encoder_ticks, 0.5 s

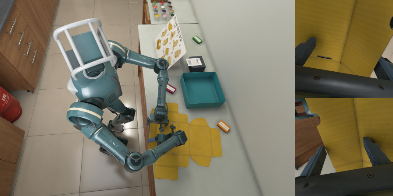R joints 78 29 -94 73 108 -109 -49, 410 -182 40, -64 -7 -77, 76 8 -64, 74. L joints 81 6 -97 88 81 -82 0, 408 -53 23, 1 0 -100, -100 -10 -1, 106. Torso joints 350. Base. Camera 366 -499 1142, -5 49 -87, 98 20 6
2937,2378,976,2880,3278,809,1488,74,2968,2113,949,3053,2967,1112,2043,106,350,0,0,2048

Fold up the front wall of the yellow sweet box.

2942,2371,939,2871,3302,826,1477,82,2974,2112,956,3057,2973,1104,2045,40,349,0,0,2048
